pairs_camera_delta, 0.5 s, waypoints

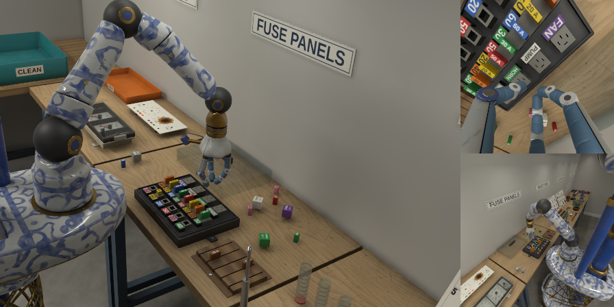R -50 76 1499, -7 88 47, 66 -31 68, 15, tips 0 -28 146, 7 4 147, -8 5 147. Base. Camera 874, 7 -88 -48

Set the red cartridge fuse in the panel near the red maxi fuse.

position x=+176 y=+12 z=+43 rotation rx=+1.7 ry=-13.7 rz=-8.1 grip=+1 thumb thumb_x=+0 thumb_y=+0 thumb_z=+0 index index_x=+0 index_y=+0 index_z=+0 middle middle_x=+1 middle_y=+0 middle_z=+0 | base forward=+0 left=+0 turn_left=+0.0
